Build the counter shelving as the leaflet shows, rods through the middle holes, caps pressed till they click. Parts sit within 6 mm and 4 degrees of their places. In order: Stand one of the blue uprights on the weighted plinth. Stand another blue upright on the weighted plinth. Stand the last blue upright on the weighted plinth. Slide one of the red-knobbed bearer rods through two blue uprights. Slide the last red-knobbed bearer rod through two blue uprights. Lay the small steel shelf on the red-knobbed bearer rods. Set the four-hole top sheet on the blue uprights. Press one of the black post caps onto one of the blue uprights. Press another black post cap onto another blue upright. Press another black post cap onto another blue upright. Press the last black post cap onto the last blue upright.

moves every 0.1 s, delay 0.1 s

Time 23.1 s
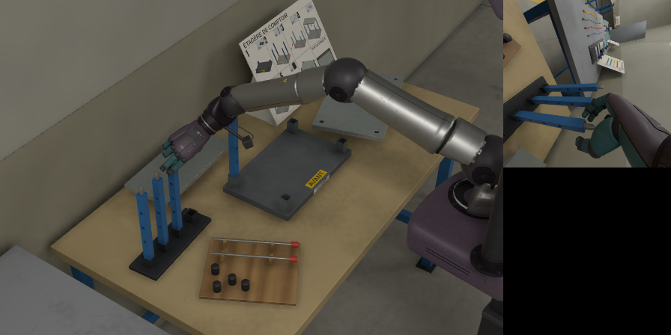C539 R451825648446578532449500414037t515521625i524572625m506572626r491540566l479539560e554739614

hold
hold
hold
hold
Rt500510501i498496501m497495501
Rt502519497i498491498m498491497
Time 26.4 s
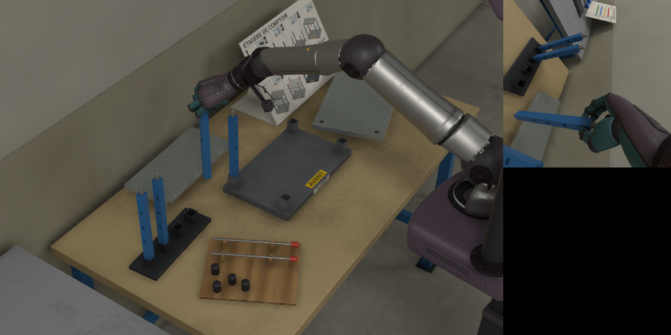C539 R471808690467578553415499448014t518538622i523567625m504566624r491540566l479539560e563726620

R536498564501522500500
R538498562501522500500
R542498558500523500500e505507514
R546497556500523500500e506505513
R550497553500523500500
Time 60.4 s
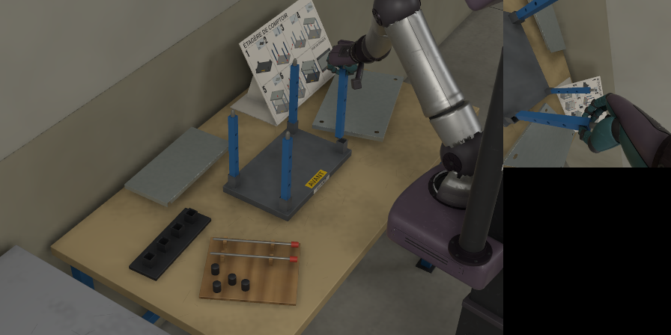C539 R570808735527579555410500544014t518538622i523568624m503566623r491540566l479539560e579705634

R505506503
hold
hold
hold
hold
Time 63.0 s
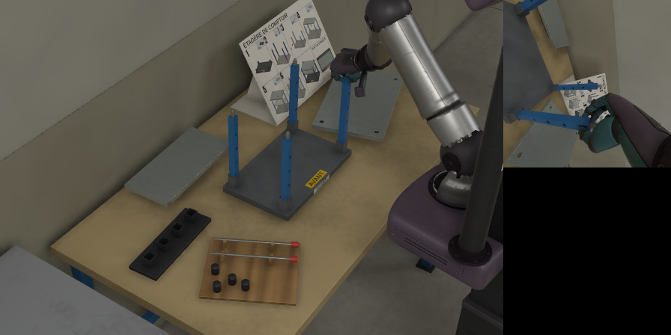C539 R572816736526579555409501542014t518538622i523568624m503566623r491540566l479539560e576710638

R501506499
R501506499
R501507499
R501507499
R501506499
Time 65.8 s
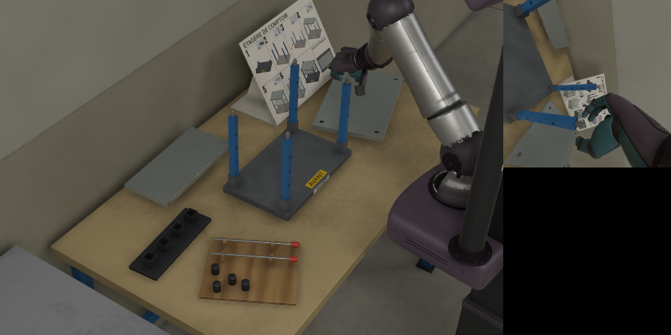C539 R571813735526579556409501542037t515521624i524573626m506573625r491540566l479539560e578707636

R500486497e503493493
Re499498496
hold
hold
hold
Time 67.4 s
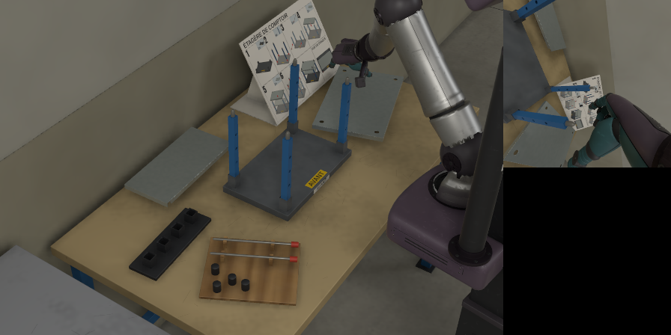C539 R571807734526579555409501542068t515490624i515601625m506544575r491540566l479539560e580703633

R497506488499505503500t500514501i500488499
R493512476497510506500t500512497i500488489
R489518465496515508500t500510491i501487483
R485525453494520510500t500512483i501490485
R483529445493524512500t500509486i501491493
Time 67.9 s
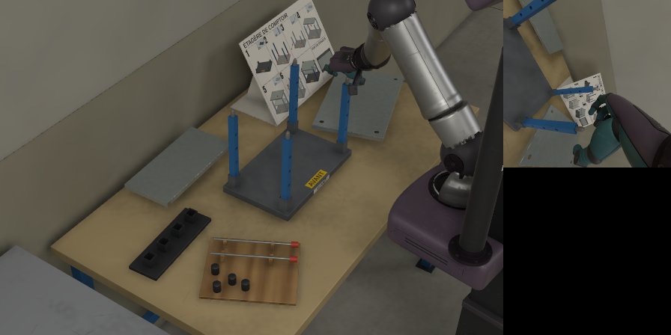C539 R568811726527583550415496553038t516509619i516579611m506544574r491540566l479539560e576703629

R481531440493526513500t501511491i501490499
R482532438493527513500t501511497i500495500
R482533438492527513500t502511499i501495500
R482533438492527514500t500499499i501498499r500500499l500500499
R482533439492527514500t500501498i501493497m500500498r500500497l500500498
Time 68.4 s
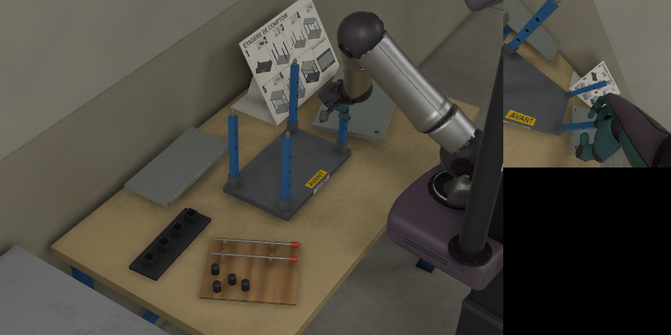C539 R560825701525592531441490580016t517526607i517568608m506544574r491540566l479539560e559709613

R482533438492527514500t500499500i500498500m501500500r499500500l500499500
R481534439492528513500t500503500m500500501l500500501
R478534440492528514500t500504501r500500501
R474534443492527514500t500504499i501495499m500500499r500500499l500500499
R470534445492526514500t500502500i500499500m500499500r501500500l501500500
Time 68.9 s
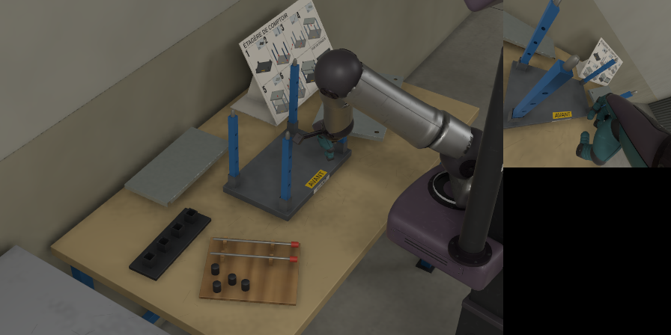C539 R551839676514598512477491597013t517527606i518566608m506544574r490540566l478539560e546719592

R466534447493524512500i499501500m500500501r500500501
R463534448494520510500m500500501r500500501
R460534448495515507500i500501500
R459534449497510505500
R459534449e504549441
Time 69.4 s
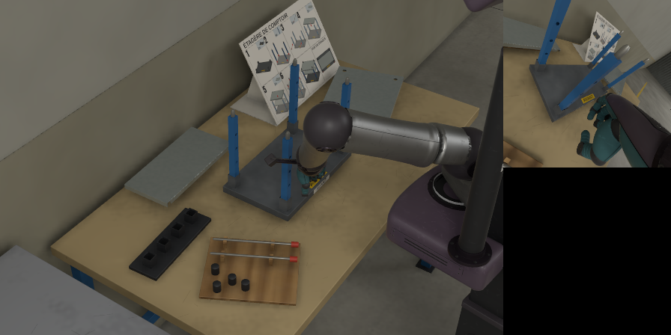C539 R533854652501600501509499600011t517528606i518566607m506543575r490540566l479539560e540739563

R458534448e509550444
R458534449e513549448
R459534449e515550454
R463532453e515545463
R467528458e513539473
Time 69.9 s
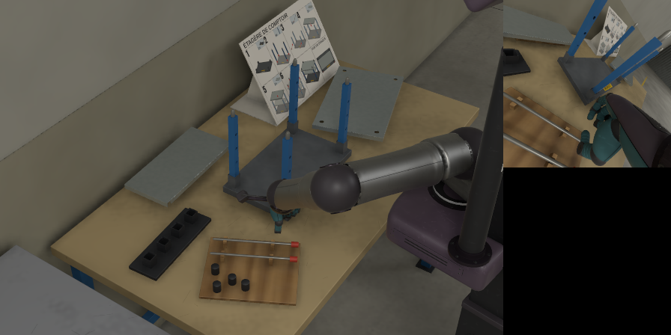C539 R516868632500600501511499599011t517528606i518565607m506543575r490540566l479539560e545759543

R475521468e510529482
R482515477e506521488
R490508487e504512494
Re502506497
hold
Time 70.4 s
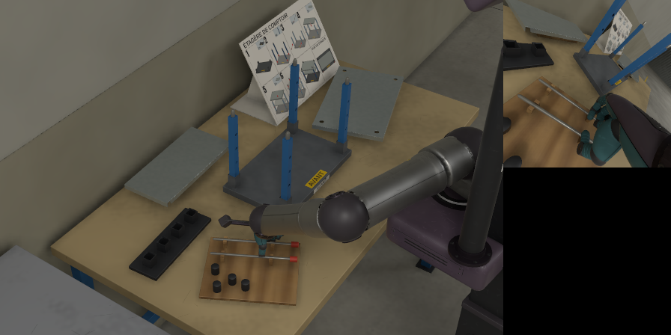C539 R509875623500600501511499599011t517528606i518565607m506543575r490540566l479539560e548767538

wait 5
R502499501
hold
R502499501
hold
hold
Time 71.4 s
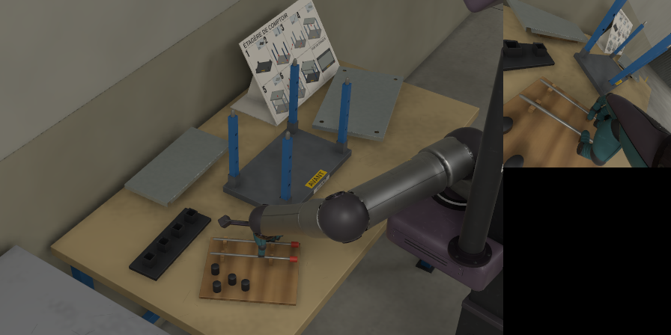C539 R508875623500600501510499599011t517528606i518565607m506543575r490540566l479539560e548768538

R501503500
R502507499
R502514499
R502518498499500500500
R502520499
R502518499
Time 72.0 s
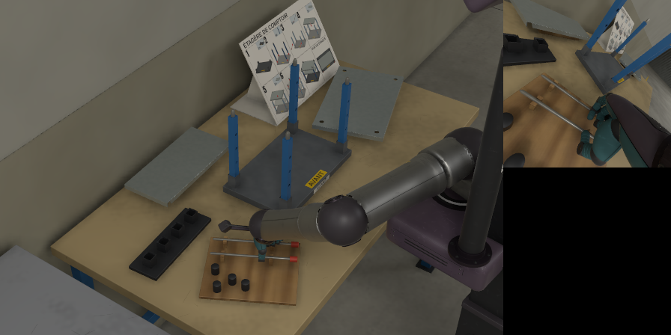C539 R509880622500600500510500599011t517528606i518565607m506543575r490540566l479539560e547771539

R501514499
R501510500
hold
R501502500
hold
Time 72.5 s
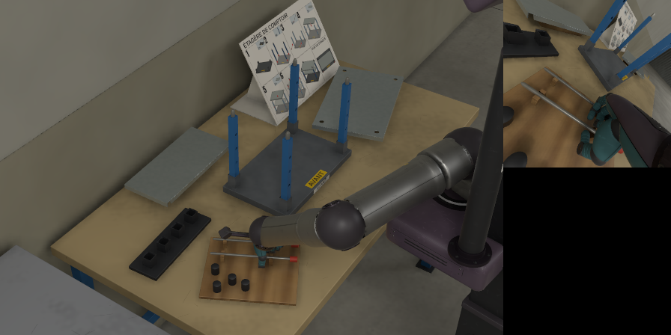C539 R509884622500600500510500599011t517528606i518565607m506543575r490540566l479539560e547775539

hold
Rt500505500i500495500
hold
Ri501495500
Ri501495500
Rt500501500i500495500
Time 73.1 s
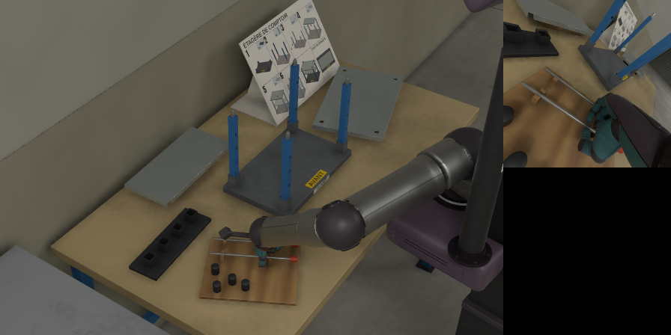C539 R509884622500600500510500599004t517533606i518560608m506543575r490540566l479539560e547775539

Rt500502500i500495500
Rt500503500i500495500
Rt501503500i501495500
Rt500499500i500499500
Rt501501498i501498498m500500499r500500499l500500499
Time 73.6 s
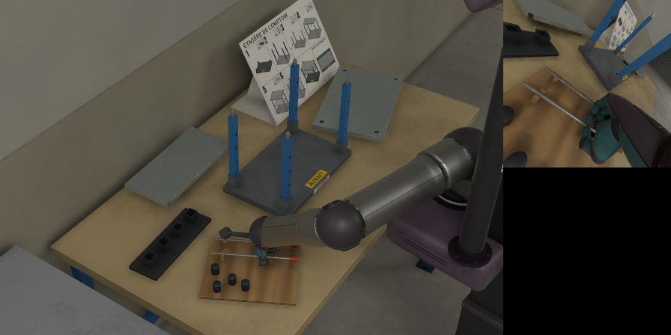C539 R509884622500600500510500599000t517535607i519554609m506543574r490540566l479539560e547775539

Rt501504497i501496497m500500497r500500497l500500497
Rt501506497i501495497
Rm500500497r500500497l501500497
Rt500506498i500495497m500500497r500500497
Rm500500497r500500497l501500498
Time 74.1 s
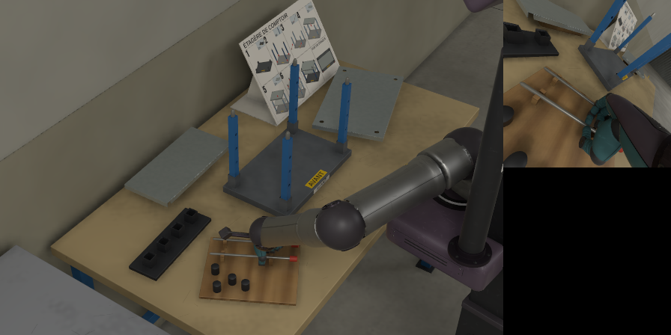C539 R509884622500600500510500599000t518536605i519553607m506543571r490540563l479539556e547775539

Ri501495498m500500497r500500497l500500498
Rm500500497r500500497l500500498
hold
Ri501494497m500500497r500501498l500501498
Rl501499500
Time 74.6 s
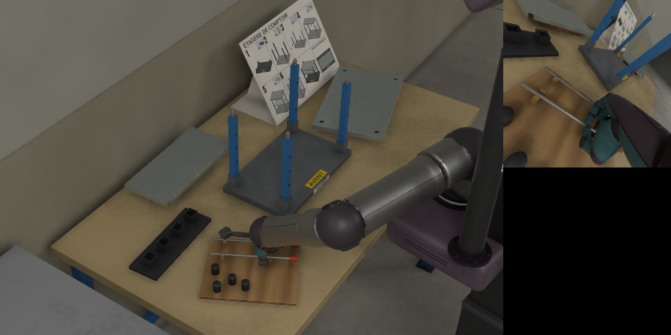C539 R509884622500600500510500599000t517536606i519553608m507544566r491540558l479540553e547775539

hold
Rl501499501
Rl501499501
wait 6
R501497500
R501493500
R501486500
R502479501
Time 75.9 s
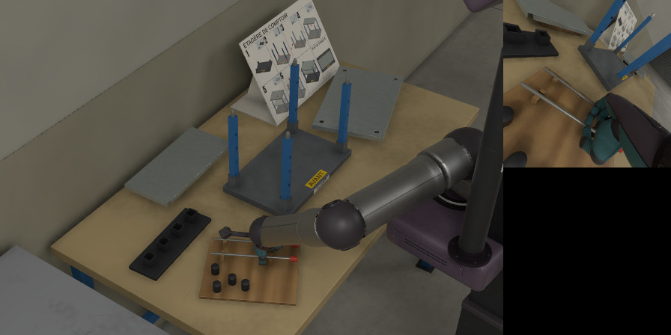C539 R509884622500600500510500599000t517536606i519552608m507543564r491540558l480538554e547774539

R508474503
R516472506500501500500
R529474510500503500500
R542478515500505500500
R555483520500506500500
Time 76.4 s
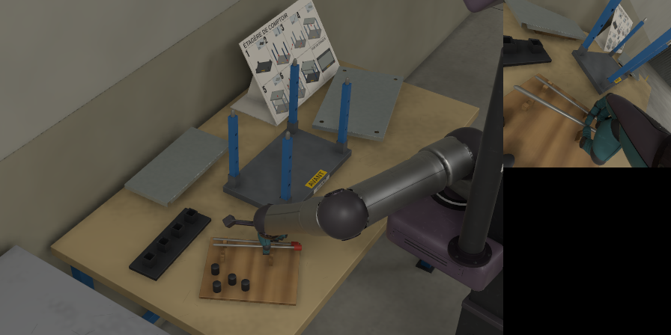C539 R514874624500600500512500599000t517536606i519552608m507543564r491540558l480538554e547763539

R564486523500507500500
R569487525500507500500
R570487525500507500500
R570488526500507500500
R570488525500508500500
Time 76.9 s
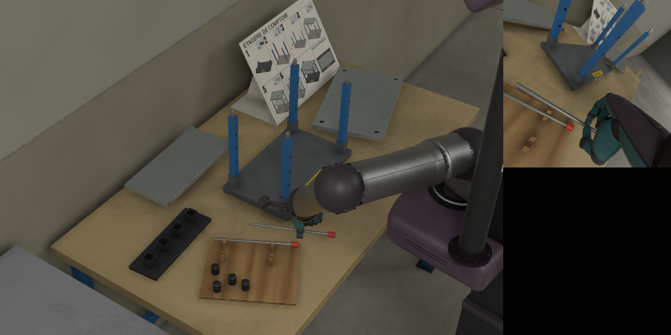C539 R537868632500600500520500598000t517536606i519552608m507543564r491540558l480538554e544753545

R571488526501508500500
R570488526501508500500
R567488529500507499500
R562488533500507500500
R556488541500507500500
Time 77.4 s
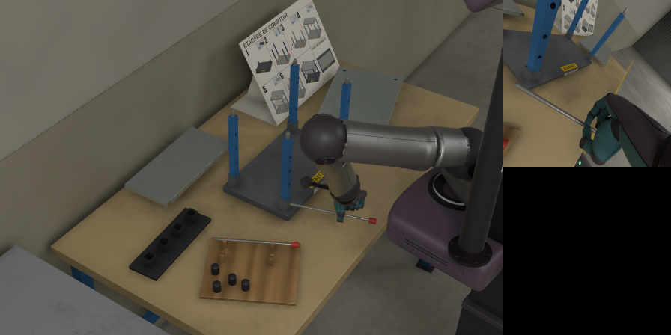C539 R567864645500600500532500595000t517536606i519552608m507543564r491540558l480538554e537738578

R549488549500508500500
R542488557500508500500
R537488562500508500500
R535488565500507500500
R533487567500507500500
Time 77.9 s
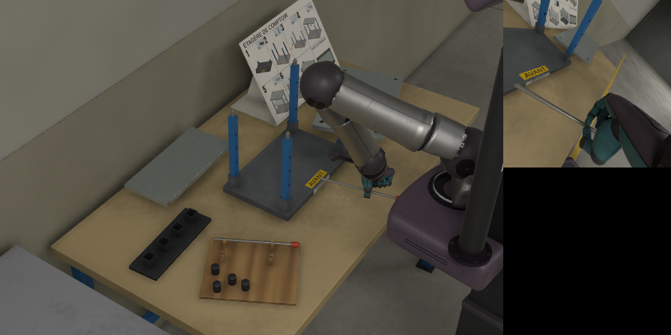C539 R585859666500600500542500591000t517536606i519552608m507543564r491540558l480538554e543732613

R534487567501507500500
R533487567501508500500
R533488567501508500500
R532488566500507500500
R530488561500507500500
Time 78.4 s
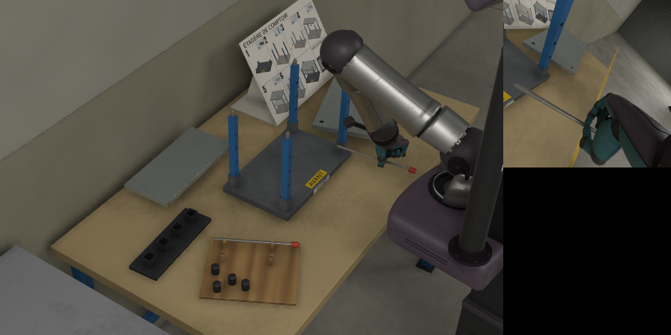C539 R597855690500600500550500587000t517536606i519552608m507543564r491540558l480538554e554729631

R527489554500506500500
R521491542
R515494529501503500500
R509496516
hold
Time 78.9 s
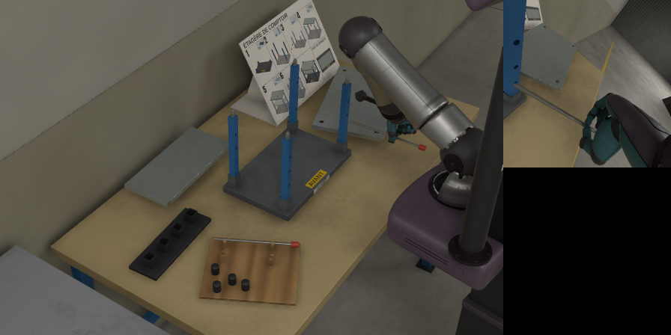C539 R607851712500600500557500582000t517536606i519552608m507543564r491540558l480538554e565729644

hold
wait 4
R500500499
hold
R500500499
hold
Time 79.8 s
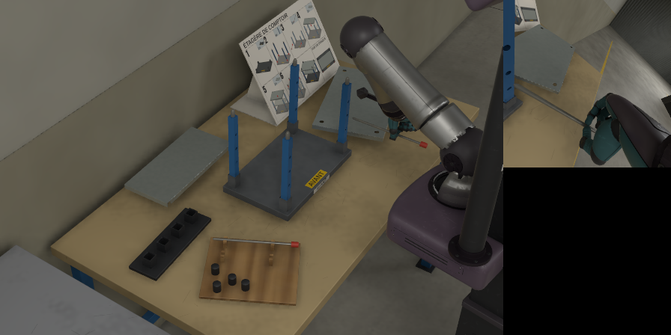C539 R607851713500600500557500582000t517536606i519552608m507543564r491540558l480538554e564729645

hold
R500499499499501500500
R499499500499502499500
R498500501498504498500
R497500502498505497500
R496500503497506496500
R495499504497506496500
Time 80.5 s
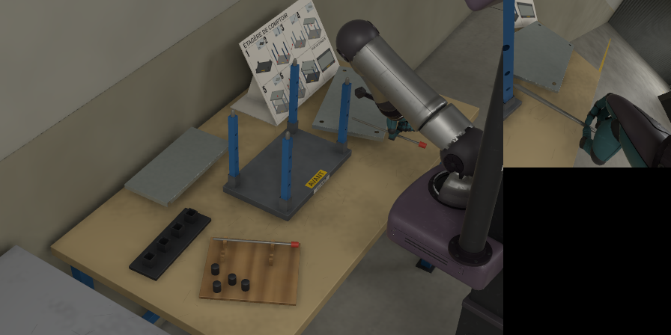C539 R607851713502600498561500580000t517536606i519552608m507543564r491540558l480538554e560732642

R496499503497505496500
R497499502498504497500
hold
hold
hold
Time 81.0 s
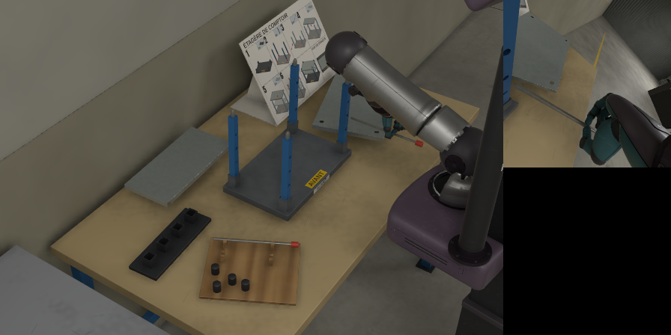C539 R605851714506600495565500576000t517536606i519552608m507543564r491540558l480538554e556737640

hold
R499499501
R498498502
R496498503
R495498504
R495498504
